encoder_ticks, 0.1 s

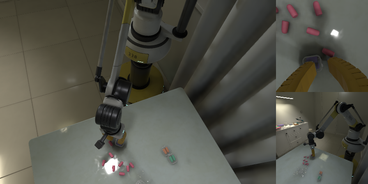R joints -8 51 135 4 90 5, 660 107 19, 0 8 -100, 5 -100 -8, 24. Torso joints 42. Camera 854 215 852, -48 -11 -87, -37 92 9
1959,2634,3586,2098,3067,2104,24,42

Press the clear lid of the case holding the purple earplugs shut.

1960,2638,3588,2096,3068,2104,23,42
